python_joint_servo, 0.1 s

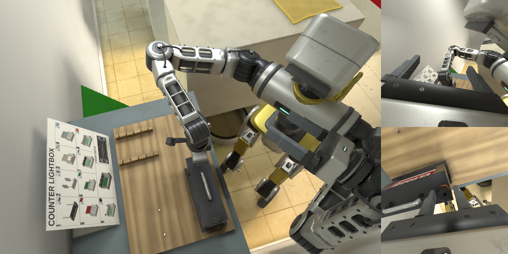R joints 106 47 -102 122 -81 84 108, 362 -160 1040, 0 0 -100, -57 -82 0, 41. L joints 75 2 -1 118 92 -92 161, 298 18 1430, 0 -100 -6, -84 3 -53, 110. Torso joints 464. Base. Camera 576 43 1845, -31 -34 -89, -69 72 -3
right.servo_j([1.852, 0.829, -1.780, 2.129, -1.413, 1.473, 1.879])
right.gripper.move(0.041)
left.servo_j([1.302, 0.037, -0.010, 2.065, 1.611, -1.604, 2.802])
left.gripper.move(0.110)
torso.move(0.464)
base.move(0.000, 0.000, 0.000)

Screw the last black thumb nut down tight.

right.servo_j([1.819, 0.834, -1.742, 2.130, -1.425, 1.495, 1.385])
